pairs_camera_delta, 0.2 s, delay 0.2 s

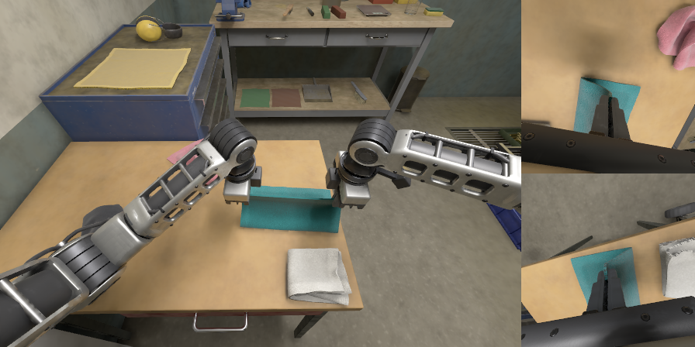R 183 64 552, 1 55 83, -6 83 -55, 3. L -42 51 558, 1 49 87, 7 -87 48, 3. Base. Head 0 49. Camera 1347, 0 -66 -75

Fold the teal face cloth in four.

R: position x=+4 y=-13 z=+30 rotation rx=-7.1 ry=-0.1 rz=+0.3 grip=-3 | L: position x=+2 y=-15 z=+33 rotation rx=-5.1 ry=-0.1 rz=+0.1 grip=+2 | head pan=-0.2 tilt=+0.1
